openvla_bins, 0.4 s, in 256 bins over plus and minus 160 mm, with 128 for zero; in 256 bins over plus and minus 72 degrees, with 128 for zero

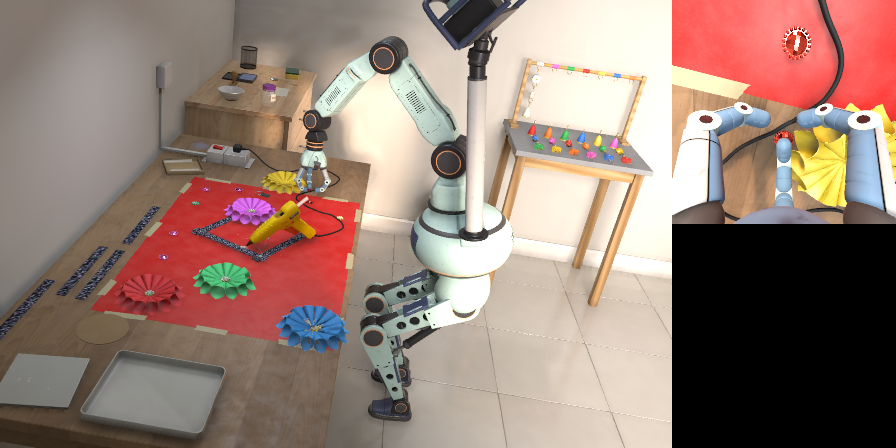R -90 -117 2334, -11 94 32, -94 -20 28, 33, tips 0 -25 133, 21 12 133, -21 12 131. Base. Camera 1722, 13 -88 -45

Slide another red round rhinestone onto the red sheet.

133 124 137 128 128 128 60 128 128 128 128 128 128 128 128 128 128 128 128
